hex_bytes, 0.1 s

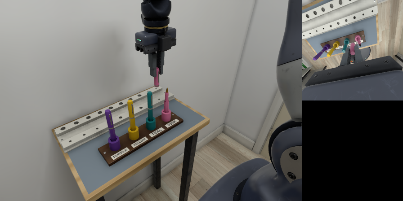R 9 248 516, -1 100 1, 79 0 62, 15. Base. Camera 434, -2 57 82, 100 3 0

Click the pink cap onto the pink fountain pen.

7C085280D800800800FFF800800800
